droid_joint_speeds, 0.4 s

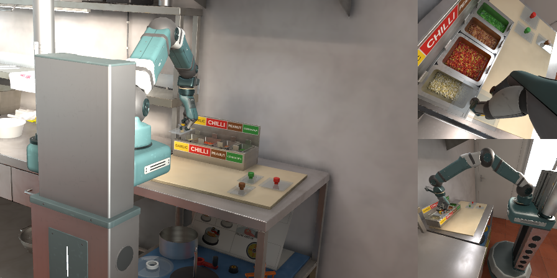R joints -18 52 68 64 121, 656 216 941, 9 57 -81, -21 -79 -58, 0, tips 39 47 119, 21 42 64, 5 43 114. Torso joints 656. Base. Camera -958 -843 1395, 84 48 -25, 51 -86 5

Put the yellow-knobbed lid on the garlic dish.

[0.02, 0.16, -0.30, 0.14, -0.02, 1.00, 0.000, 0.000, 0.000, 0.000, 0.000, 0.000, 0.000, 0.000, 0.000, 0.000, 0.000, 0.000, 0.000]
